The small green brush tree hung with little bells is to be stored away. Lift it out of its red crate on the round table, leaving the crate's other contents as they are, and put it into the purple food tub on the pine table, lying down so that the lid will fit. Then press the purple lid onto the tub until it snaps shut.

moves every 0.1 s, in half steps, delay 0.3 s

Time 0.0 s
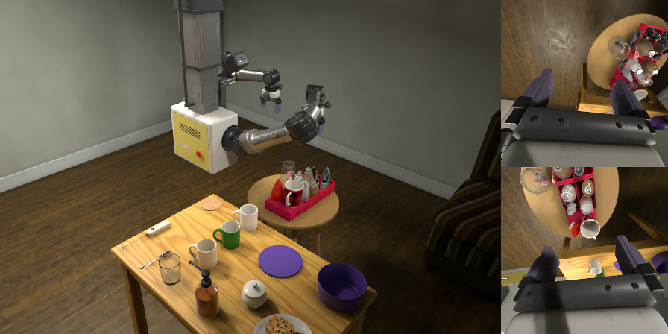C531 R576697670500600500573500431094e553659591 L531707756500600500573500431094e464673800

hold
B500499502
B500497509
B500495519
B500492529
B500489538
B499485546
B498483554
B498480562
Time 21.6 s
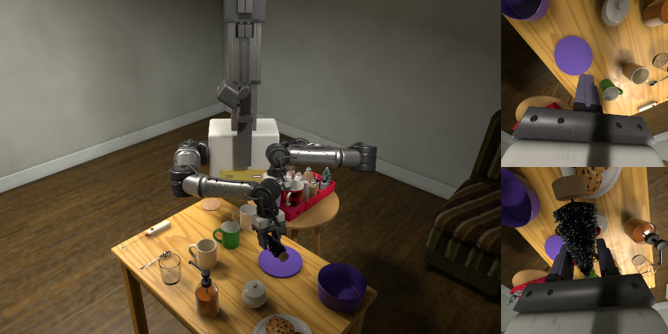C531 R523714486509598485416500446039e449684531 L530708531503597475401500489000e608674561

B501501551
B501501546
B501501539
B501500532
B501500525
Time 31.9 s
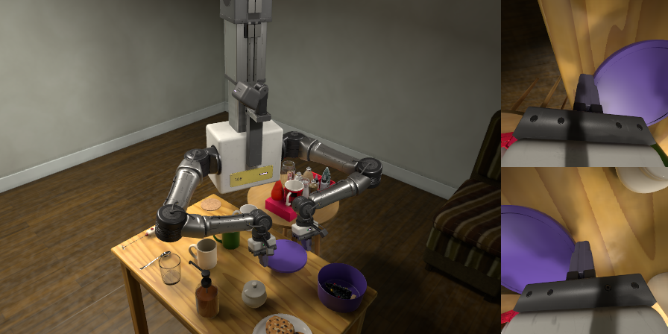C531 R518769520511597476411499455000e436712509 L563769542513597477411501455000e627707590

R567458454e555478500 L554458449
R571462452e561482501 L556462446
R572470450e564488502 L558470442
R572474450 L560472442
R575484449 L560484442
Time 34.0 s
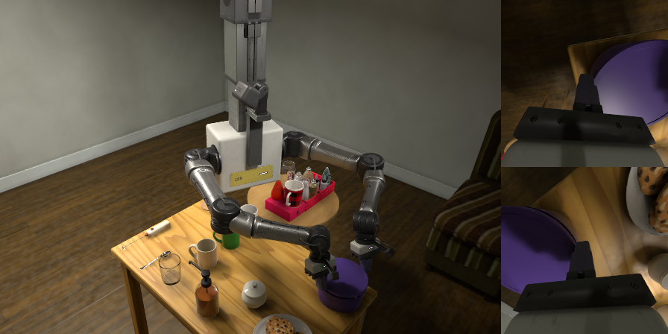C531 R565758481511597477411499455000e482708515 L609758504512597477411501455000e628704592

R505504503 L489504494
R504508502 L489508494
R505510503 L491510495
R505512503 L491512495
R507512504 L492512498
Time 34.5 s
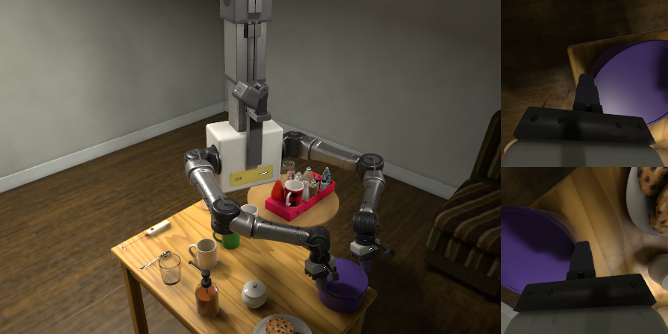C531 R565759481511597477411499455000e482709515 L609759503512597477411501455000e628704591

R507510504 L492512498
R506508506 L492508498
R506504506
hold
hold
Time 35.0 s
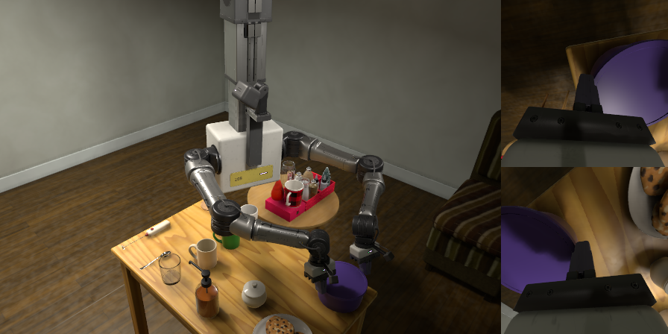C531 R565762481511597477411499455000e482710515 L609762503512597477411501455000e627706591

hold
R503500504 L496500500
R499498502 L499500502
R495494497 L505496503
R491490495 L509490505
R497482496 L504480500
R509476500 L497474494
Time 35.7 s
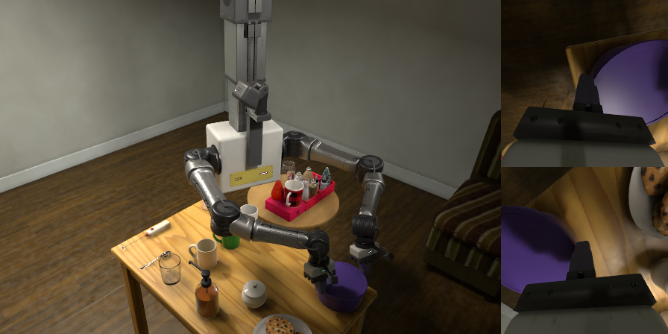C531 R565762481511597477411499455000e482711515 L609762503512597477411500455000e628706591

R527480505 L483480482
R539492507 L473494474
R538506509e543498518 L472506476
R526514507 L481514485e484502483
R512516504 L492516494
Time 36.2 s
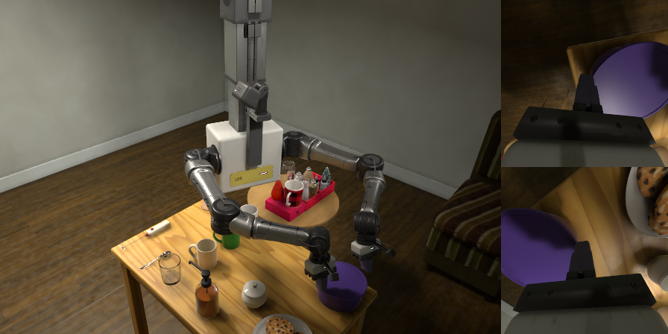C531 R566758480512597477411500455000e483709515 L609758502511597477411500455000e627704591

R504516500 L496516498
R501514498 L500516500
R500520500 L500516500
R499522502 L499520502
R499524502 L499522502
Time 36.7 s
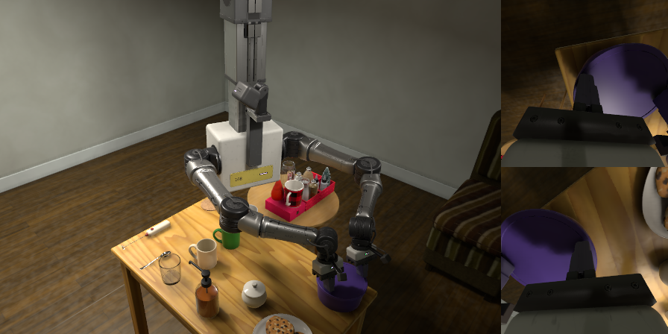C531 R572760482512597477411500455000e489710518 L605761498512597477411500455000e624705586

hold
hold
R499514502498500499540 L499512502500500500540
R499502502498500499540 L499500502500500500540
R494480506500500500540 L500480509498500499540
R488454510500500500540 L500454516498500499540
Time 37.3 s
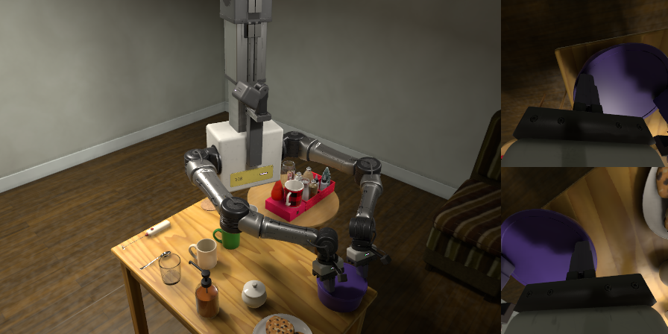C531 R572761482511597477411500455000e489710518 L605761498511597477411500455000e624706586

R476428515498500499540 L503428529498500499540
R466420521498500499540e451448481 L502420539500500500540e525452534
R460420529500500500540e449446482 L501422550500500500540e528452542
R461428531502500501540e453452486 L501428550500500500540e524458540
R471442525502500501540 L500444538500500500540
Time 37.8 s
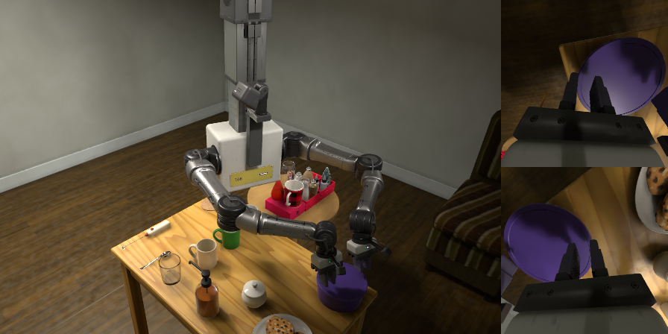C531 R570753484511597477411500455025e486706516 L605753501512597477411500455027e626702589

R480462517500500500540 L500462525502500501540
R490482506500500500533 L501482512
R496494503
hold
hold
